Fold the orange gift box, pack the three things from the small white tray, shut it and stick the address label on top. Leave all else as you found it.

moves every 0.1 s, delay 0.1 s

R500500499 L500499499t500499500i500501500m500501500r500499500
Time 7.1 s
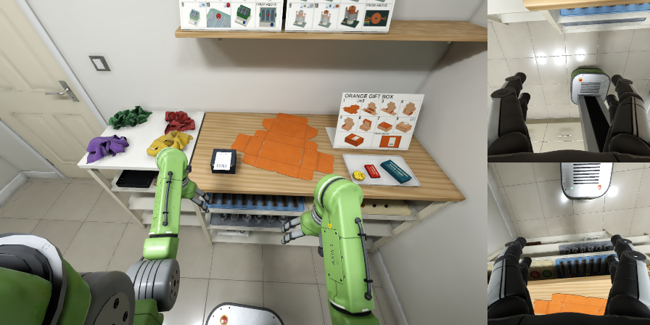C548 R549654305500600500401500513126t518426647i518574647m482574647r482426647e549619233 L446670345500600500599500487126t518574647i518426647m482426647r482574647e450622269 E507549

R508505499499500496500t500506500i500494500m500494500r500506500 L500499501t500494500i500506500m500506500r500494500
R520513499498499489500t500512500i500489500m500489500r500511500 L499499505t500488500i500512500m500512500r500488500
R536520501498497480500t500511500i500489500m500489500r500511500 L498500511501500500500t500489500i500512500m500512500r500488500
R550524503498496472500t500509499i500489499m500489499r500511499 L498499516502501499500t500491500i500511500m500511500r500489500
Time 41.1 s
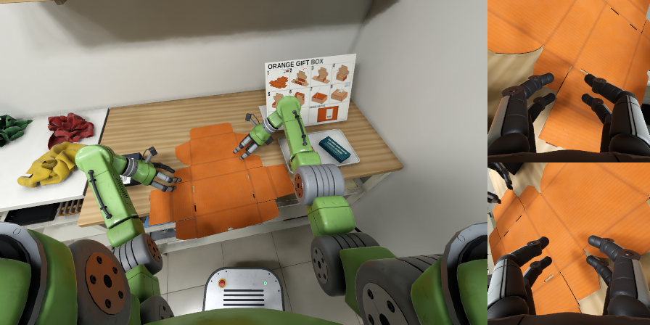C556 R498662374437577490534539586059t518462646i518538646m482538647r482463646e544606303 L431664340556581518561475425046t518531646i518469647m482469647r482531647e437624264 E500556

R509499501501502500500 L507499507501502500500 B497497511
R511499501501503500500 L508499508501502500500 B497497512
R512500502500503500500 L508499509500503500500 B497496514
R512499503500503501500 L509499510500503500500 B497495516
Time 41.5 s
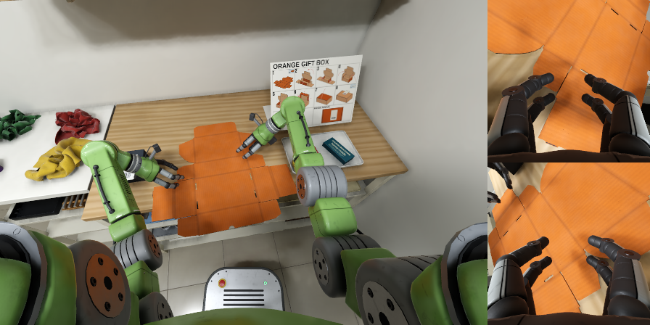C556 R502662375436577493538538584059t518462646i518538646m482538647r482463646e546606303 L433664344557581517558475423046t518531646i518469647m482469647r482531647e436623267 E500556

R513499503500503501500 L510499511500503500500 B496495517
R515499502500504500500 L511499512500503500500 B495495518
R516499502500504500500e503499499 L512499512501504500500e499502513 B495495519
R517499502500504500500e504498501 L513499512501504500500e500502514 B495494521
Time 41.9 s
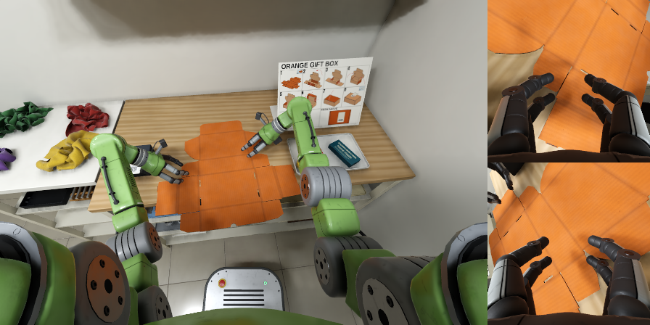C556 R508662377436576496541539582059t518462646i518538646m482538647r482463646e548606302 L437664349557581513554475420046t518531646i518469647m482469647r482531647e435623271 E500556

R517499502500504500500e504497502 L513499513500504500500e500500515 B495494522
R518499502500504500500 L514499514500504500500 B495494523
R519500501500505500500 L514499514501504501500 B495494523
R519499502500505500500 L515499514501505501500 B494493524
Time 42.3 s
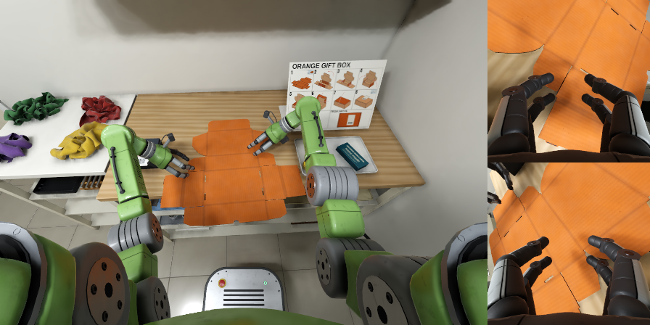C556 R515662378435576500546539580059t518462646i518538646m482538647r482463646e551605301 L443663355558581510549475417046t518531646i518469647m482469647r482531647e436622278 E500556

R520499501500505500500 L516498513500505500500 B494493524
R520499500500504500500 L517498514500505500500 B494493525
R520499500500505500500 L517499514501504500500 B494493525
R520499501500505500500 L517499514501504500500 B494493525
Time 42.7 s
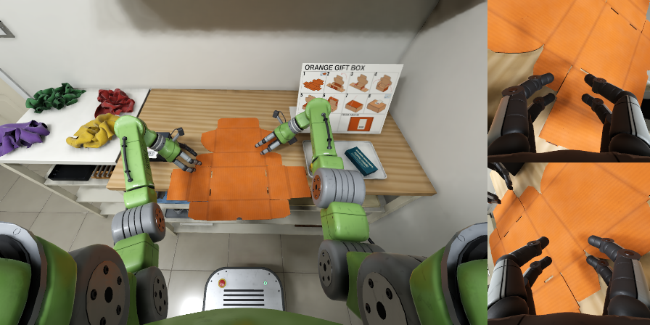C556 R523661380435576505552539576059t518462646i518538646m482538647r482463646e555606300 L450663361558581505543475413046t518531646i518469647m482469647r482531647e436620284 E500556

R520500500500505500500 L517499513500505500500 B494493525
R519500500500505500500 L517499512500505500500 B494493525
R520500499500505499500 L517499512501504500500 B494493525
R519498499500504499500 L517499512501504500500 B494493524
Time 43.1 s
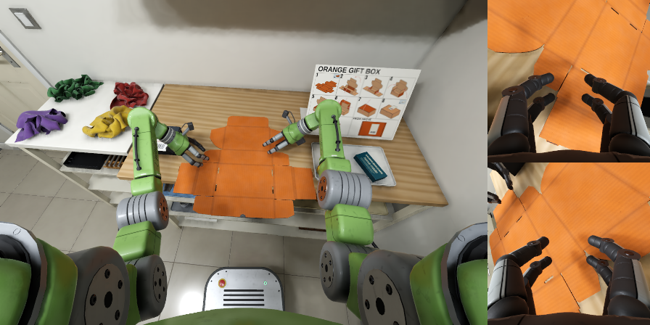C556 R531662380436576510558539572059t518462646i518538646m482538647r482463646e558606298 L457663367559581501536475410046t518531646i518469647m482469647r482531647e438617291 E500556

R519499498500504500500 L517499511500505500500 B494494523
R518500498500505500500 L517499511500504500500 B494494523
R517500498500505500500 L516499510501504500500 B495494522
R516499498500504500500 L515499509501504500500 B495494521
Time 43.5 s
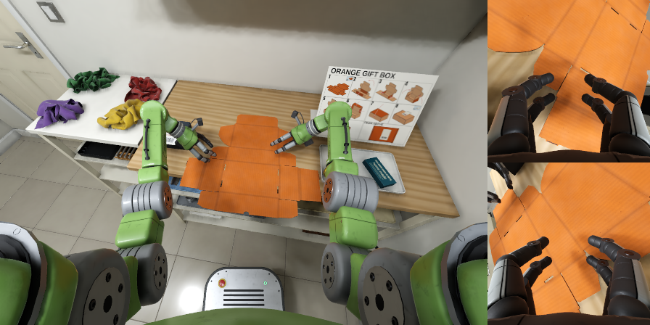C556 R539662380437577514562539568059t518462646i518538646m482538647r482463646e561606296 L464663372559581497530475408046t518531646i518469647m482469647r482531647e440615297 E500556

R516499498500504500500 L515499508501504500500 B495494520
R515499497500503500500 L514499507500503500500 B495494519
R514499497501503500500 L513499506500503500500 B496495518
R513499497500503500500 L513498506501503500500 B496496517
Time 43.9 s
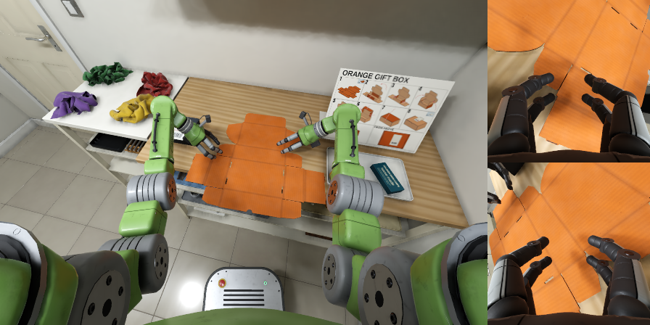C556 R546661379438576517566539564059t518462646i518538646m482538647r482463646e563607294 L471663376558581494525475407046t518531646i518469647m482469647r482531647e442612303 E500556

R510499498500503500500 L511499506501503500500 B497496515
R509498498500503500500 L509499505500502500500 B497496514
R509499497 L508499504500502500500 B497497512
R508500497500502500500 L508499502500502500500 B497497510
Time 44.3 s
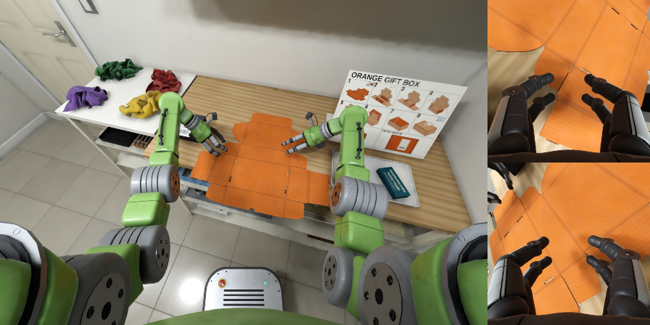C556 R551661379439576520569539561059t518462646i518538646m482538647r482463646e565607293 L475663379558581492521475406046t518531646i518469647m482469647r482531647e444610306 E500556

R506499497 L507499502 B498497508
R505499498 L505499501501501500500 B499498507
R503499499500501500500 L503499501 B499499505
R501500499 L501499500500501500500 B499499503
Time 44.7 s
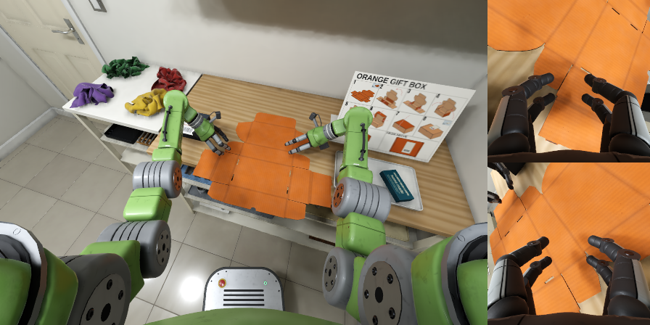C556 R553661379439576521569539560059t518462646i518538646m482538647r482463646e565607293 L478663380558581491519475405046t518531646i518469647m482469647r482531647e445609308 E500556

L500499499
hold
hold
R509492504499503502500t500505500i500495500m500495500r500505500 L502491492502498495500
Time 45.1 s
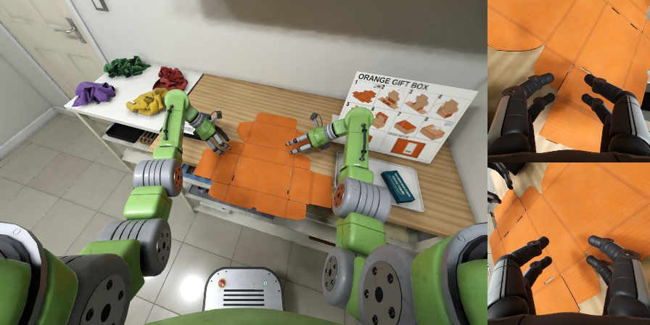C556 R554662378439576521570539560059t518462646i518538646m482538647r482463646e566607292 L478663380558581490518475405046t518531646i518469647m482469647r482531647e446608309 E500556

R518487509497507505500t500510500i500489500m500489500r500511500e513495512 L506485484504497490500
R521490507495511508500t500512500i500488500m500488500r500512500e515499509 L511491474507495486500
R519499501494515511500t500512500i500488500m500488500r500512500 L515501467509494483500
R517503499493517512500t500511500i500488500m500488500r500512500 L518506463511493481500
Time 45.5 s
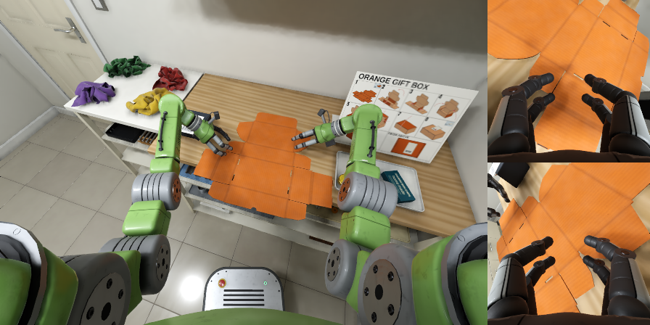C556 R560658381435572525572549549039t518473646i518528647m482528647r482472647e571606294 L482659373569572500521480404046t518531646i518469647m482469647r482531647e445619292 E500556

R515504498493516513500t500511500i500488500m500488500r500512500 L519507464512492481500
R516503499493516513500t500508497i500487496m500487496r500513496 L523510464513491482500
R516504499492515513500t500501500i500499500m500498500r500501500e511513497 L526513465513491483500e504520463
R516504499492515514500t500501500i500497499m500497499r500503499 L528513465514491484500
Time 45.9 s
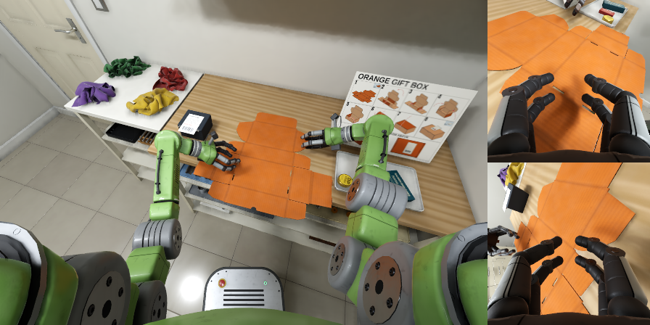C556 R567660382429562533570567525013t518485645i518514645m482514645r482486645e576608294 L491662359584551520528491405046t518531646i518469647m482469647r482531647e447632267 E500556

R516505499492515514500t500513495i500481492m500481492r500519492 L526512467515489486500
R516504499492514514500t500500501i500500501m500500501r500500501 L515512478510493491500
R516503499492514515500t500503499i500495499m500495499r500505499 L505511491
R516504500492514515500t500494504i500509505m500508504r500492504 L500511499
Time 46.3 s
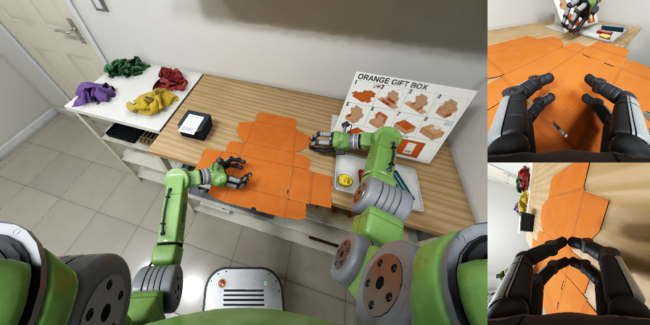C556 R574662383425551542557582503002t518489644i518507643m482508644r482492644e581609294 L500667350587533536538501407046t518531646i518469647m482469647r482531647e448637251 E500556

R515505500492513515500 L499512499500500499500
R515505499492512515500t500497502 L498507498506500498500
R515504498493512515500t500499500 L498505495511500497500
R510502498496508510500m500501500 L498505494514500496500
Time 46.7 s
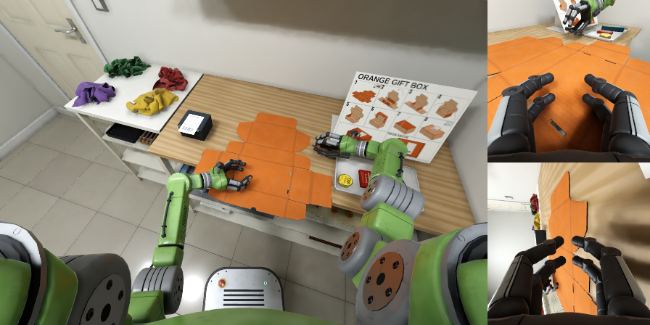C556 R581664383423539551536592483012t518485647i518513647m482514647r482486647e587609294 L500670349588529537538505407046t518531646i518469647m482469647r482532647e448638250 E500556

R503500499i500501500 L498506495515500496500
L498506496515500497500
R495500501 L498505496515500497500
R484500504500497500500 L498505496515500497500
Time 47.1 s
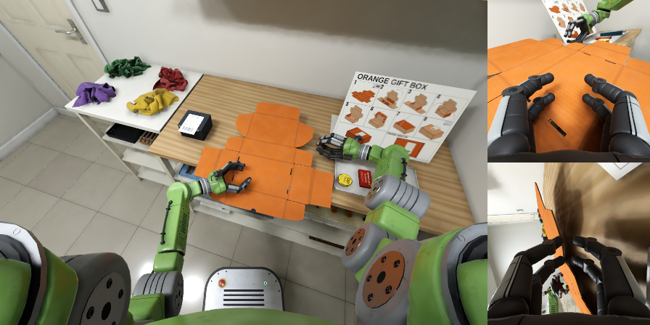C556 R583664383423535554529594480013t518485647i518514647m482514647r482486647e587609295 L499670348590514542538522410046t518531646i518469647m482469647r482532647e449641248 E500556

R472501508500495500500 L499505496515499497500r500499500
R466501510500495500500 L499505496515499497500m500499500
R465501510500495500500 L499505497514500497500
R465500510501495500500e492499506 L499504498509500498500e500508501
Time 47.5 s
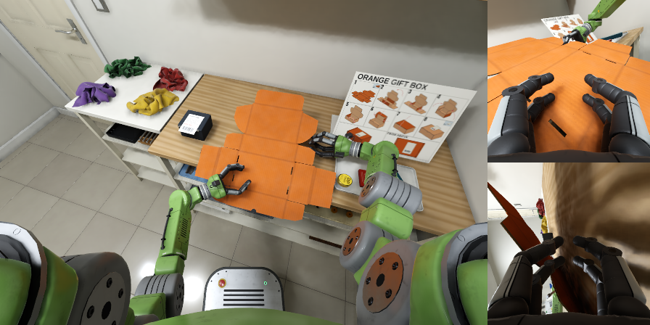C556 R571665386420535549530594481013t518485647i518514647m482514647r482486647e582609299 L499670347590500544541538417046t518531646i518469647m482469647r482532647e449643248 E500556

R466501510501495501500 L499503500502500500500r500498500
R465502509500494501500 L500503501495500503500
R468500510500495500500 L501502503489500504500
R479500506500497500500 L501502503486500505500
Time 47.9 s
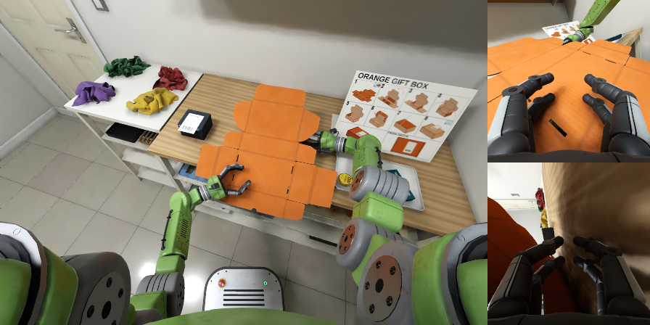C556 R557664391416534542531594485013t518485647i518514647m482514647r482486647e577607304 L499669347590500544540538417046t518531646i518469647m482469646r482532647e449643248 E500556

L501503503485500505500
Rr500499500 L501504503484499505500
L501506502484500504500m500498501r500499500
L501508501483500504500r500501500
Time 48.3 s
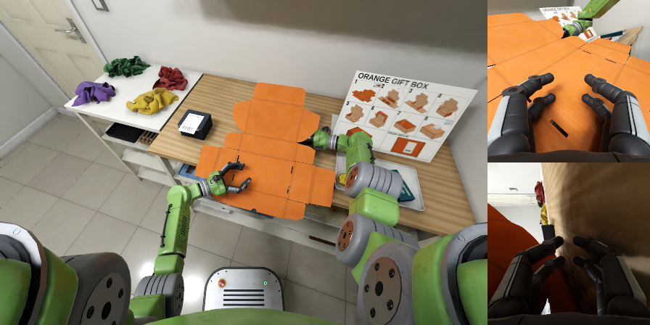C556 R553664391415534541530594485013t518485647i518514647m482514647r482486647e577607305 L499668349589514543539523411046t518531646i518469647m482471646r482530647e449641248 E500556

L501510502482500504500m500496502r500501500
Rr500498500 L501512502482500505500
R499499500 L501513501483500504500m500495502
R496497490500499499500 L500512499488500503500m500494502
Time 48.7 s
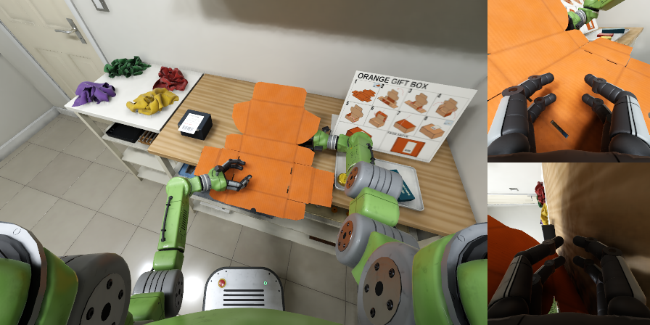C556 R554664391415534541530594485013t518485647i518514647m482514647r482486646e577607305 L499669351588528539538507408046t518531646i518469647m482472646r482531647e448639251 E500556

R493494480500498499500r500498500
R491491474500497500500 Lm500493502
R490491472500496500500 Lm500492502
R490493473500496500500 L500511496m500492502
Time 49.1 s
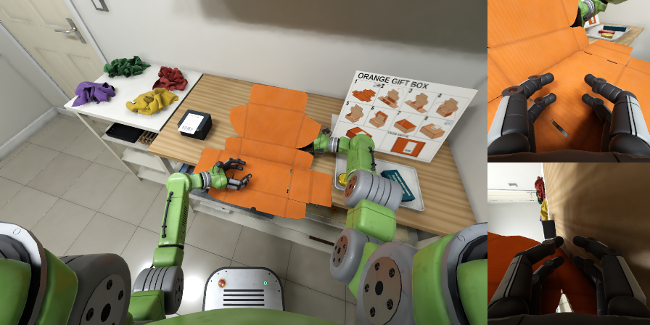C556 R551662383414534538531594487013t518485647i518514647m482514647r482484646e573609295 L499669351587531537539503408046t518531646i518469647m482471646r482530646e448638252 E500556

R490494474500496499500 Lm500492502
R490494476501496498500r500501500 Lm500492502
R491495478504496497500 Lm500491502r500502501
R492497482508495494500r500501500
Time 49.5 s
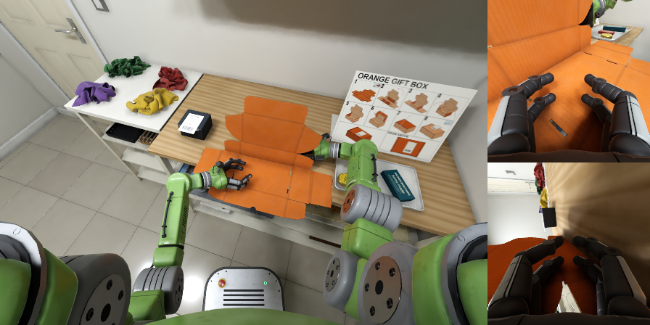C556 R548659372413535534533594490013t518485647i518514647m482514647r482484646e569609286 L500669351587531537538502408046t518531646i518469647m482471646r482530646e448638252 E500556

R494498487511494491500
R494499490513493489500r500501500 Lm500491501r500503501
R495499491513492489500 Lm500490501
R495500490513492489500
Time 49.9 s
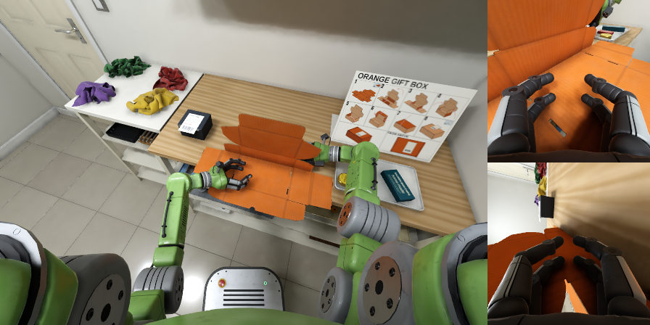C556 R546658367415541533546589509013t518485647i518514647m482515647r482485646e565610280 L500669351588531537538502408046t518531646i518469647m482470647r482530646e448638252 E500556

R495500491513492489500 L500511498498500501500r500504501
R495501491513492489500r500501500 Lm500490501
R495501492513491489500
R495503491513490489500 Lm500490501r500505501
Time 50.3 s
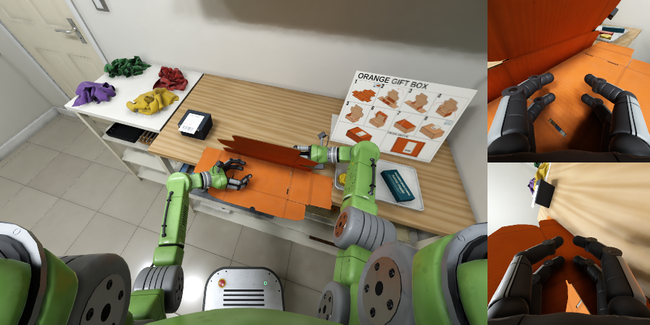C556 R544658363418548532557576530013t518485647i518514647m482515647r482485647e562612275 L500669351588531536538501408046t518531646i518469647m482470647r482530646e449638252 E500556

R495503492513490489500
R495504492513490489500
R496504493512490490500
R498503495508493494500r500502500 Lm500489501r500506502
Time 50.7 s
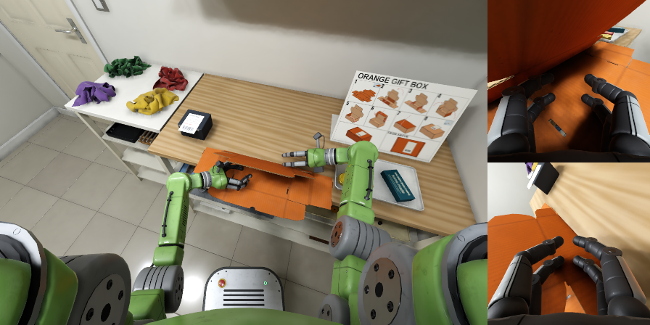C556 R542660359422555530562558552013t518485647i518514647m482515647r482485647e559613271 L500669351588531536538501408046t518531646i518469647m482470647r482530646e449638252 E500556

R499502499502498499500
R501501503495504504500r500502499
R503500507489508508500r500502499
R504499510487509511500 Lr500507501
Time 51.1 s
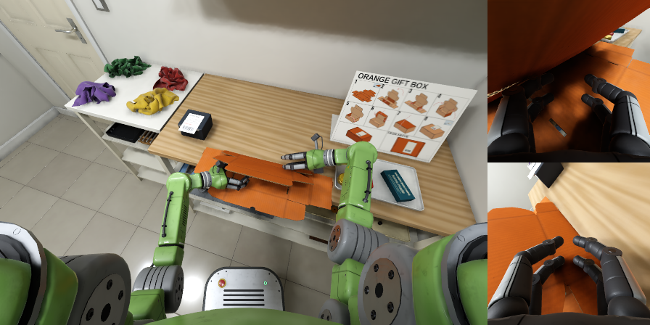C555 R542660359422555530562559552013t518485647i518514647m482515647r482486647e560613272 L500669351588531537538501408046t518531646i518469647m482467647r482530646e449638252 E500556

R505498510487510511500 Lm500492500
R505498510487510511500
R504498509487509511500 Lm500493500r500507502
R504499511487509511500 Lm500493501r500507502
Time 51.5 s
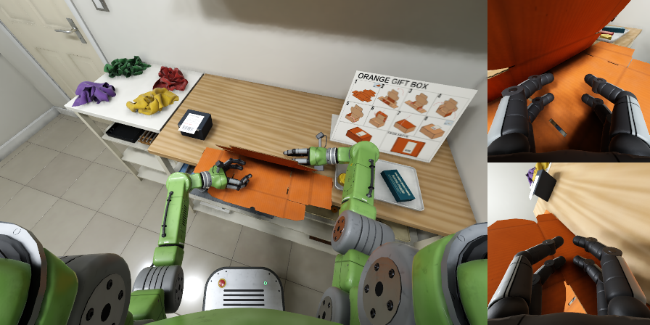C556 R544659363418548531556577531013t518485647i518514647m482515647r482487646e563611277 L500669351588531537538501408046t518531646i518469647m482467646r482530646e449638252 E500556

R504500512486509510500r500499501 Lr500508502
R505501514486508511500r500498501 Lm500494501
R506502515487507511500
R508502518487507510500r500498500 Lm500495501
